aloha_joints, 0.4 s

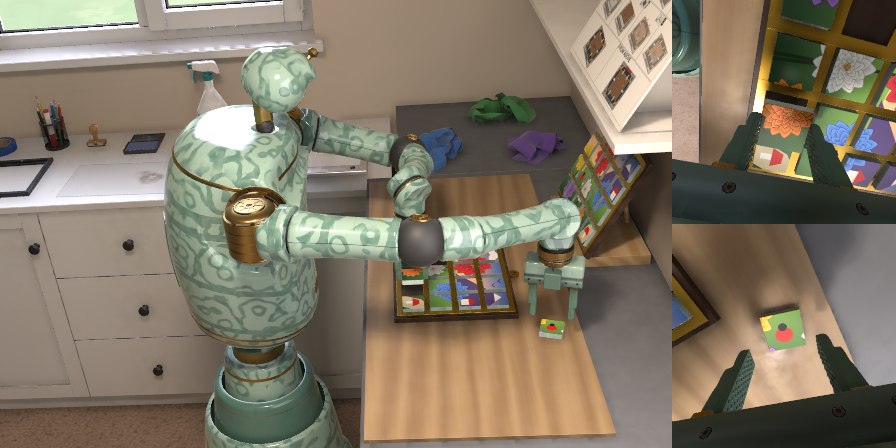R joints 101 18 -103 49 -112 99 -75, 645 -197 67, 0 -2 -100, 96 -27 0, 64. L joints 81 6 -79 106 121 -129 53, 372 -42 68, 0 -1 -100, 100 0 0, 46. Torso joints 292. Base. Camera 351 -1604 1099, -8 86 -50, 100 4 -8
[1.412, 0.099, -1.380, 1.847, 2.110, -2.246, 0.919, 0.42, 1.757, 0.312, -1.795, 0.847, -1.948, 1.726, -1.301, 0.58, 0.292, 0.000, 0.000, 0.000]

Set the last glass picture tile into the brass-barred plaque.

[1.351, 0.096, -1.395, 1.831, 2.030, -2.227, 0.884, 0.40, 1.687, 0.273, -1.788, 0.781, -1.949, 1.663, -1.279, 0.58, 0.292, 0.000, 0.000, 0.000]
